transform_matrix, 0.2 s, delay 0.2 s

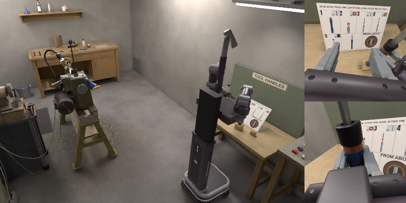R 501 97 257, 84 55 0, 55 -84 0, 35. L 449 240 376, 81 -22 -55, -26 -96 0, 66. Base. Camera -1380 -1201 1524, 42 76 -49, 88 -48 0
right matrix: 0.001 0.545 0.838 0.501 -0.002 -0.838 0.545 0.097 1.000 -0.003 0.000 0.257; gripper: 0.035
left matrix: 0.530 -0.264 0.806 0.449 -0.147 -0.965 -0.219 0.240 0.835 -0.002 -0.550 0.376; gripper: 0.066
base: 0.000 0.000 0.000

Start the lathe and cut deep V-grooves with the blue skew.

right matrix: 0.121 0.496 0.860 0.498 0.063 -0.868 0.492 0.064 0.991 -0.005 -0.136 0.330; gripper: 0.000
left matrix: 0.530 -0.263 0.806 0.449 -0.148 -0.965 -0.218 0.240 0.835 -0.003 -0.550 0.376
